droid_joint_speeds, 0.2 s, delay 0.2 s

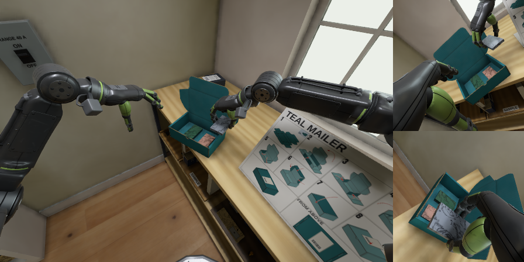R joints 97 44 -97 98 85 -48 5, 553 -123 1043, 12 -4 -99, 64 77 5, 49, tips 12 15 124, 23 79 125, 7 79 125, -10 43 56, -22 42 51. L joints 56 43 -29 111 75 -78 1, 501 145 1125, 17 -20 -97, -64 72 -26, 96, tips 15 12 123, 21 -106 124, 4 -106 125, -12 -107 122, -27 -101 104. Torso joints 465. Base. Camera 106 -3 1438, 72 -3 -70, -4 -100 0

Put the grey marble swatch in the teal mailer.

[-0.39, -0.55, 0.01, -0.77, -0.04, 0.27, -0.28, 0.65, 0.000, 0.000, 0.000, 0.000, 0.000, 0.000, 0.000, 0.000, 0.000, 0.000, 0.000, 0.000, 0.000, 0.000, 0.000, 0.00, 0.00, 0.00, 0.01, 0.00, 0.00, 0.00, 0.00, 0.000, 0.000, 0.000, 0.000, 0.000, 0.000, 0.000, 0.000, 0.000, 0.000, 0.000, 0.000, 0.000, 0.000, 0.000, 0.000, 0.000, 0.000, 0.00]
